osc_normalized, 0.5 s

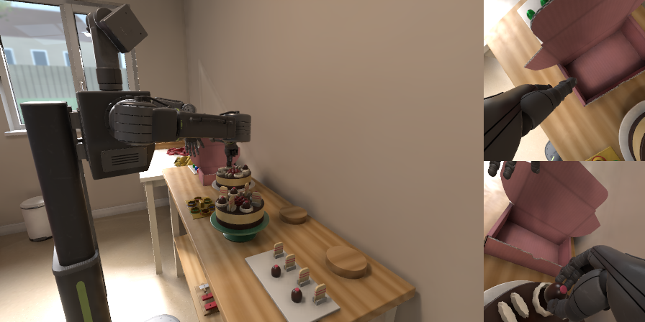R 556 165 156, 0 0 -100, 61 79 0, 21, tips 13 22 105, 20 56 106, 5 54 105, -9 35 48, -18 34 44. L 454 306 211, -6 -71 -71, -7 -70 71, 11, tips 58 -74 73, 25 -94 100, 5 -101 106, -16 -95 100, -35 -81 87. Base. Camera -48 -823 486, 55 79 -27, 82 -57 0

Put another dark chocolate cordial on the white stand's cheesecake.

[0.001, -0.003, -0.051, 0.000, 0.000, 0.000, 0.86, -0.009, 0.005, -0.003, 0.000, 0.000, 0.000, 0.000, 0.000, 0.000, 0.000, 0.000, 0.000, 0.000, 0.000, 0.000, 0.000, 0.000, 0.000, 0.000, 0.000, 0.000, 0.73, 0.000, 0.000, 0.000, 0.000, 0.000, 0.000, 0.000, 0.000, 0.000, 0.000, 0.000, 0.000, 0.000, 0.000, 0.000, 0.000, 0.000, 0.000]
